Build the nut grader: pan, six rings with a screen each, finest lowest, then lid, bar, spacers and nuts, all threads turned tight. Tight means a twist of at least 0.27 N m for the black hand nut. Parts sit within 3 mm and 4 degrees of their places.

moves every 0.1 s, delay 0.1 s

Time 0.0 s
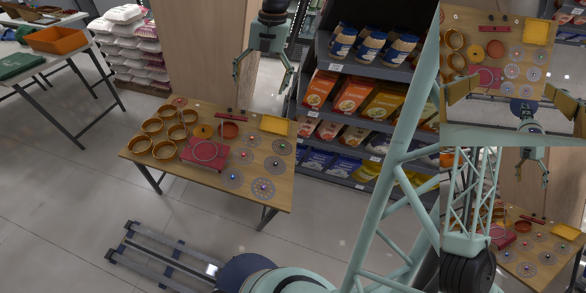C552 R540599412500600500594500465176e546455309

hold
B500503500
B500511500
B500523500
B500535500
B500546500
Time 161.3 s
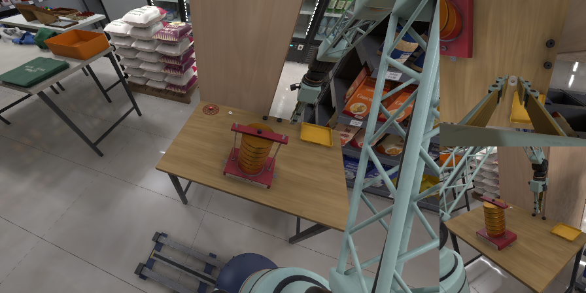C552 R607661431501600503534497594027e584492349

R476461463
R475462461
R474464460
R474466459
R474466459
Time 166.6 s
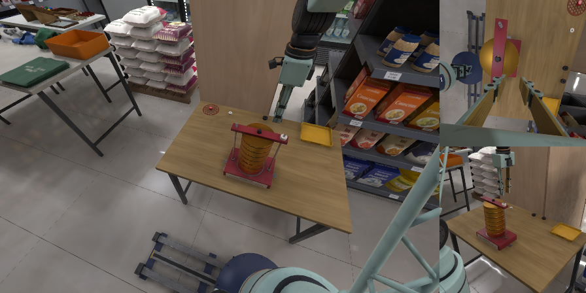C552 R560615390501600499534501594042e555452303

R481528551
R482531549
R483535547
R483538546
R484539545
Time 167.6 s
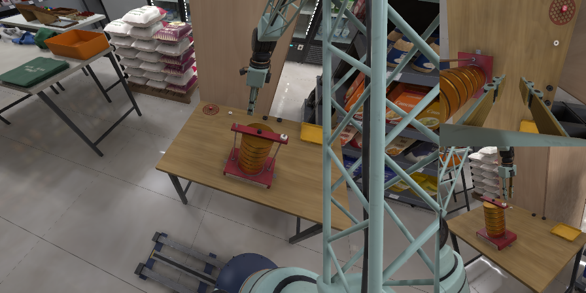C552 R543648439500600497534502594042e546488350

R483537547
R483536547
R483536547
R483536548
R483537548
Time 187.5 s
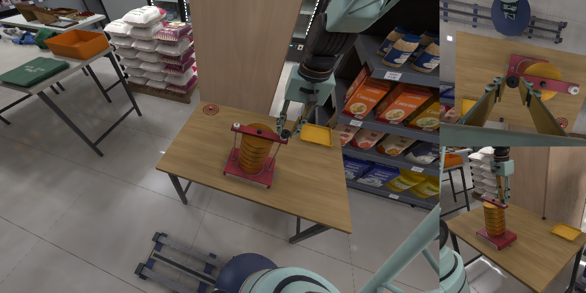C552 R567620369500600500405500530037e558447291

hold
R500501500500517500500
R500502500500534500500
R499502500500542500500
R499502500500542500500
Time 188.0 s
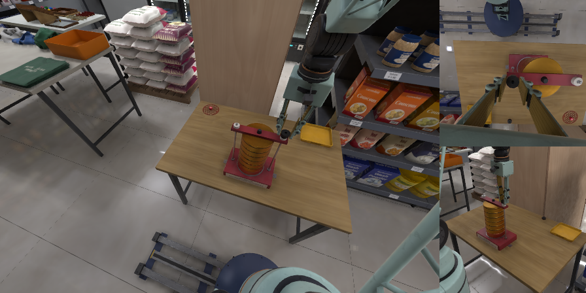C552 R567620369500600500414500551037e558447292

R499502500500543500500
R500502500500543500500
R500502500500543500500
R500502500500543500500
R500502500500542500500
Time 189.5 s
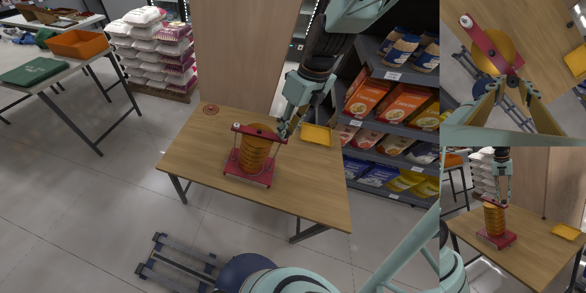C552 R567620369500600500594500534037e558447293

R501502500500543500500
R501502500500543500500
R501502500500543500500
R501502500500543500500
R501502500500542500500
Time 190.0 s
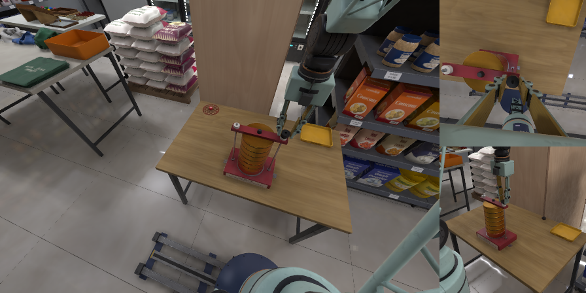C552 R567620369500600500588500453037e558447292

R501502500500542500500
R501502500500543500500
R501502500500543500500
R501502500500543500500
R501502500500543500500
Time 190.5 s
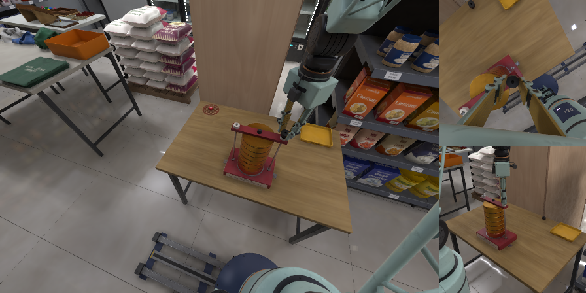C552 R567620369500600500532500405037e558447292

R501502499500543500500
R501502499500542500500
R500502499499542500500
R500502499499542500500
R500502499500543500500
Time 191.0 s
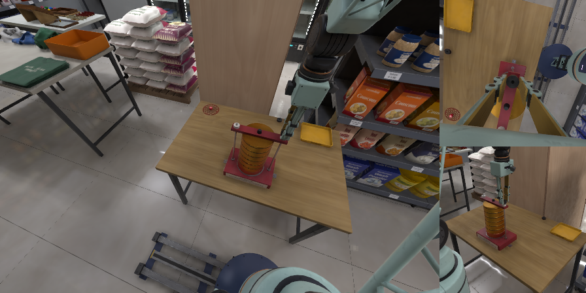C552 R567620369500600500458500409037e558447292

R500502499500543500500
R500502499499543500500
R500502499499542500500
R500502499500543500500
R500502499500540500508
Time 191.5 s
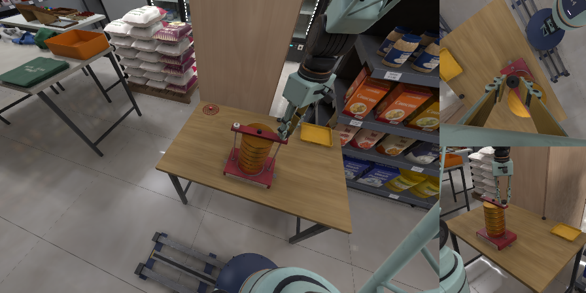C552 R567620369500600500410500456037e558447292

R500502499499526500500
hold
hold
hold
hold
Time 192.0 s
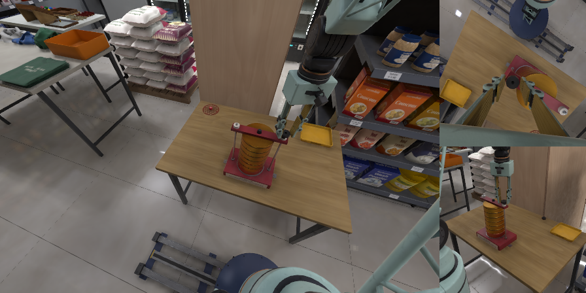C552 R567621369500600500400500492045e558447293

R500499501501483500500
R500499500500466500500
R500500500500457500500
R500501501500457500500
R500500500500457500500
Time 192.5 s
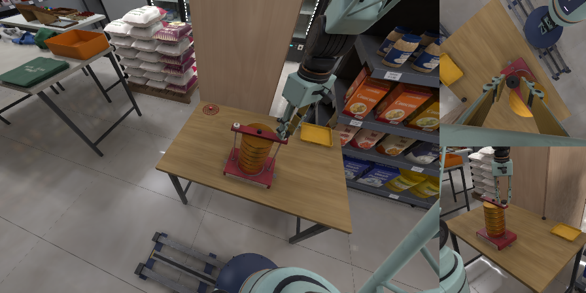C552 R567621369500600500414500448045e558447292

R500499500500457500500
R501500500500457500500
R501501500500457500500
R500500500500457500500
R500500500500457500500
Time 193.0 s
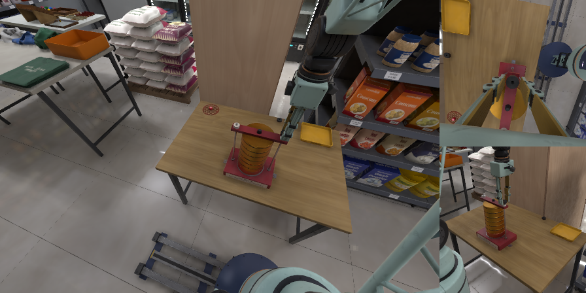C552 R567621369500600500475500403045e558447292

R500500500500456500500
R500500500500456500500
R500500501500457500500
R500500500500457500500
R500500500500457500500
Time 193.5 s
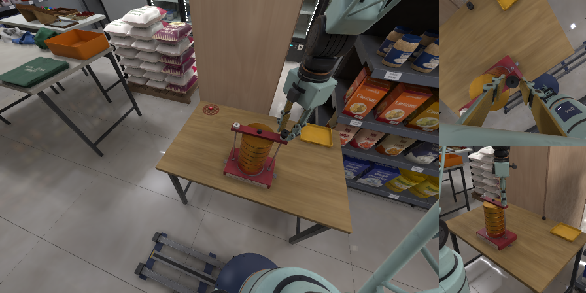C552 R567621369500600500557500418045e558447292

R500500500500457500500
R500500500500457500500
R500500501500457500500
R500500500500457500500
R500500500500457500500
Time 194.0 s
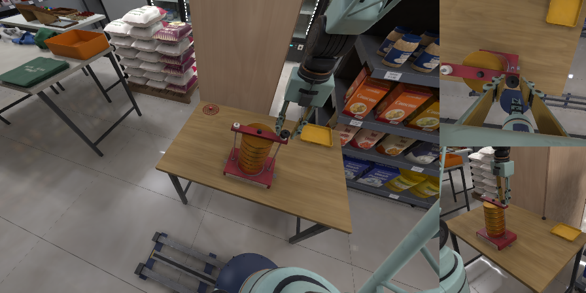C552 R567621369500600500598500482045e558447292

R500500500500457500500
R500500500500457500500
R500500500500457500500
R500500500500457500500
R500500500500457500500
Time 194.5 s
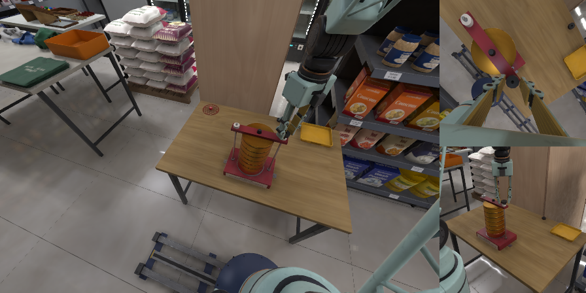C552 R567621369500600500587500549045e558447292

R500500500500457500500
R500500500500457500500
R500500500500457500500
R500500500500457500500
R500500500500457500500
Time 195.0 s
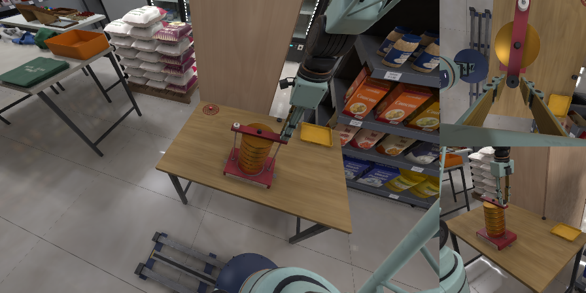C552 R567621369500600500520500598045e558447293

R500500500500457500500
R500500500500457500500
R500500500500457500500
R500500500500457500500
R500500500500457500500
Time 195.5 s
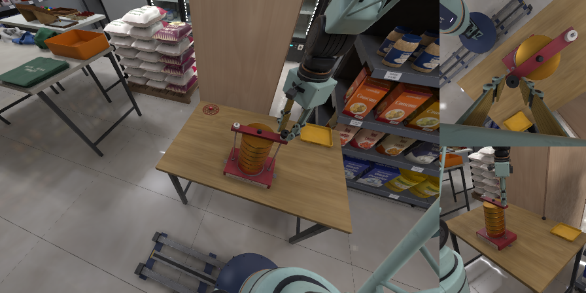C552 R567621369500600500452500588045e558447293

R500500500500457500500
R500500500500468500500
R500500500500485500500
hold
R500500500500500500490
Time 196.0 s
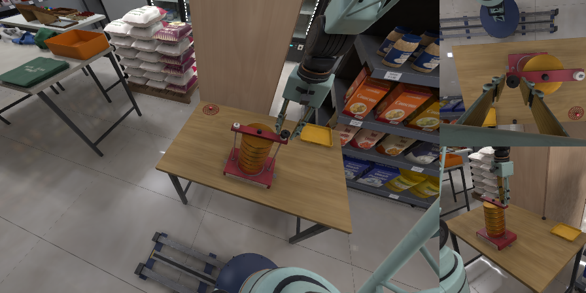C552 R567621369500600500415500552045e558447293

hold
hold
hold
hold
R500500500500511500500
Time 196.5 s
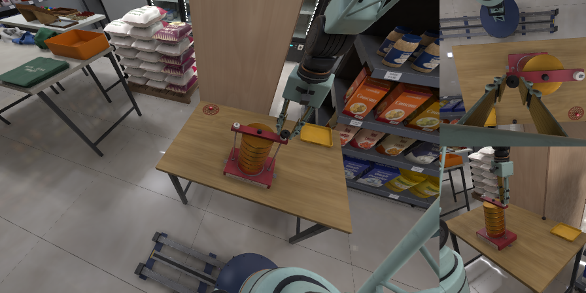C552 R567621369500600500414500552037e558447293

R500500500500528500500
R500500500500540500500
R500500500500543500500
R500500500501543500500
R500500500501543500500
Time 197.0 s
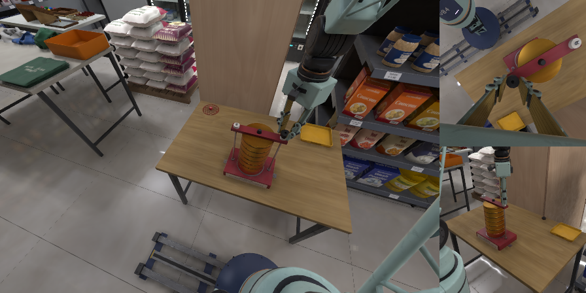C552 R567621369500600500462500593037e558447293

R500500500500543500500
R500500500500544500500
R500500500500544500500
R500500500500543500500
R500500500500543500500
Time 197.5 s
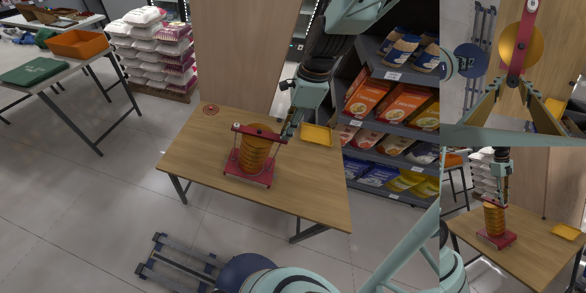C552 R567621369500600500538500592037e558447293

R500500500501543500500
R500500500500543500500
R500500500500543500500
R500500500500543500500
R500500500501543500500
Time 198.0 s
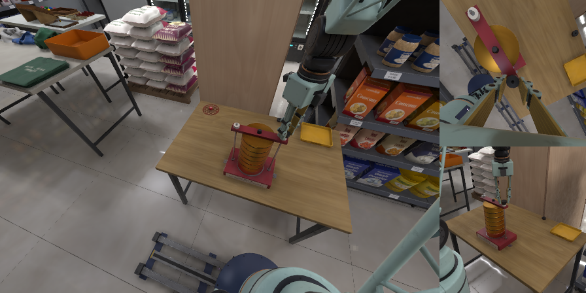C552 R567621369500600500589500546037e558447293

R500500500500543500500
R500500500500543500500
R500500500500543500500
R500500500500543500500
R500500500500543500500
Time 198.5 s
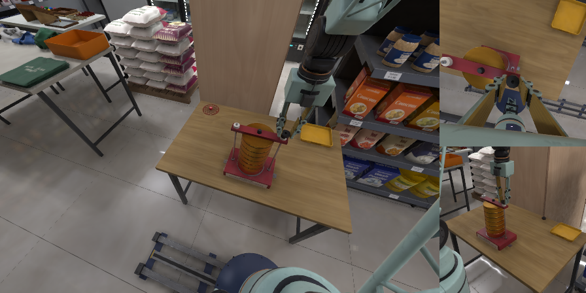C552 R567621369500600500596500471037e558447293

R500500500500543500500
R500500500500544500500
R500500500500544500500
R501500500500543500500
R501500500500543500500
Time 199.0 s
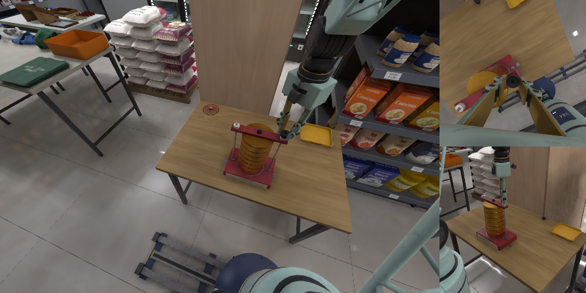C552 R567621369500600500547500412037e558447293

R500500500500543500500
R500500500500543500500
R500500500500543500500
R501500500500543500500
R501500500500543500500
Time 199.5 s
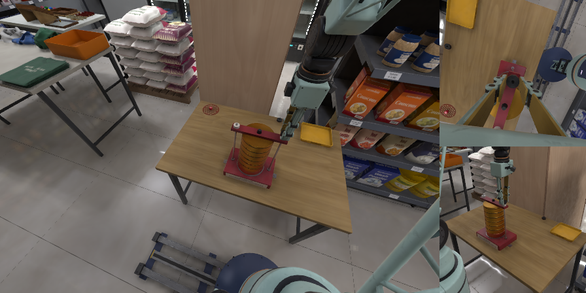C552 R567621369500600500472500404037e558447293

R500500500500543500500
R500500499500543500500
R500500499500543500500
R500500499500543500500
R500500499500543500500
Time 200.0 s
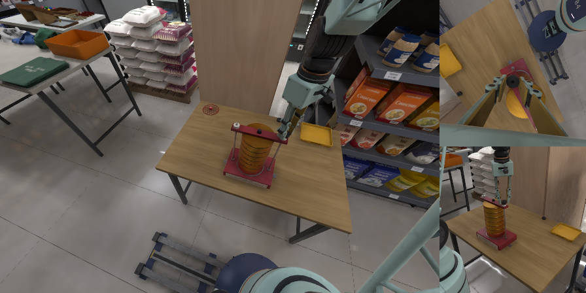C552 R567621369500600500413500451037e558447293

R500500499500538500508
R500500499500523500500
hold
hold
hold
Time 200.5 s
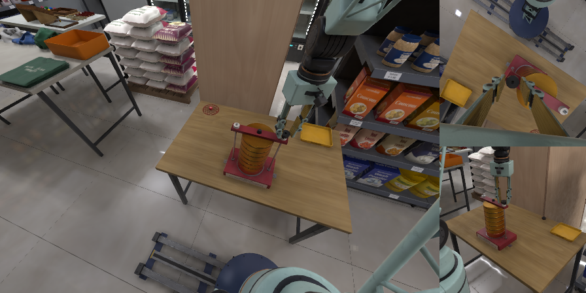C552 R567621369500600500400500492045e558447293

hold
R500500501500483500500
R500500500500466500500
R500500500500458500500
R500500500500458500500
R500500500500458500500
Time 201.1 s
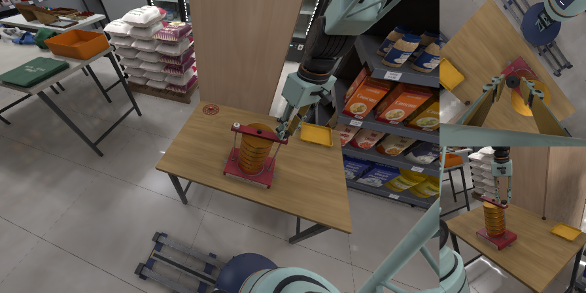C552 R567621369500600500410500455045e558447293

R500500500500458500500
R500500500500458500500
R500500500500458500500
R500500500500458500500
R500500499500458500500
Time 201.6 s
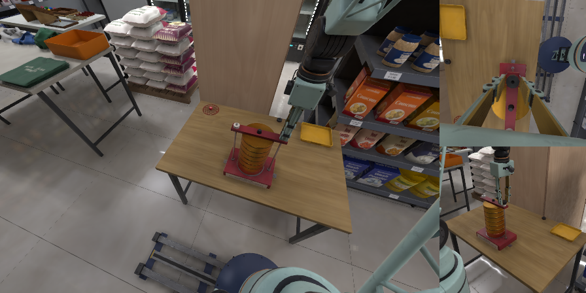C552 R567621369500600500466500406046e558447293

R500500500500458500500
R500500500500458500500
R500500500500459500500
R500500500500459500500
R500500500500458500500
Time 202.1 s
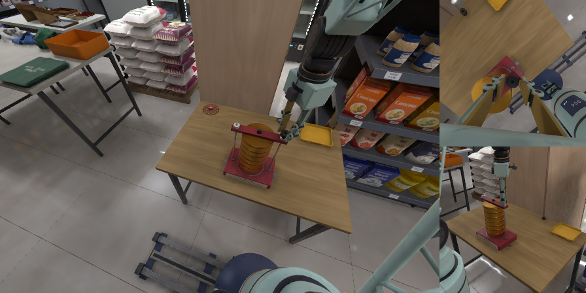C552 R567621369500600500539500408045e558447293

R501500500500458500500
R501500500500458500500
R500500500500458500500
R500500500500458499500
R500500500500458499500
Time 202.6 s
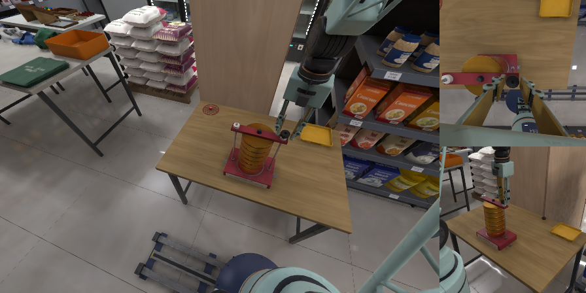C552 R567621369499600500592500460046e558447293

R500500500500458500500
R500500500500458500500
R500500500500458500500
R500500500500458500500
R501500500500458500500
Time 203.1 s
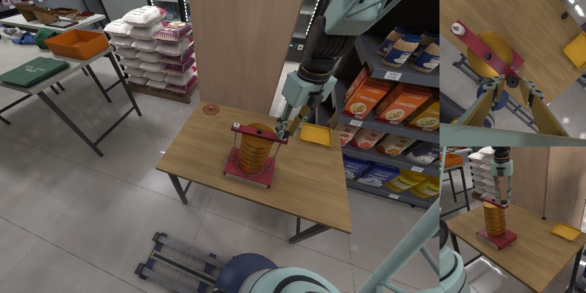C552 R567621369500600500594500534045e558447293

R500500500500459500500
R500500500500458500500
R500500500500458500500
R500500500500458500500
R500500500500458500500
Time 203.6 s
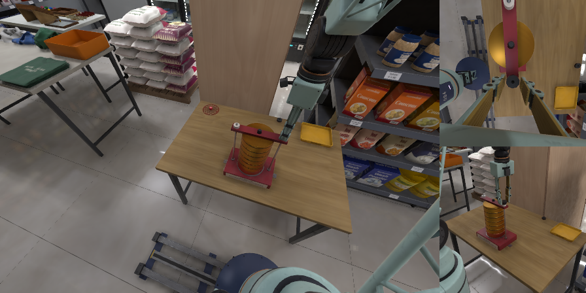C552 R567621369500600500545500589046e558447293

R500500500500458500500
R500500500500458500500
R500500501500458500500
R500500501500458500500
R500500500500459500500
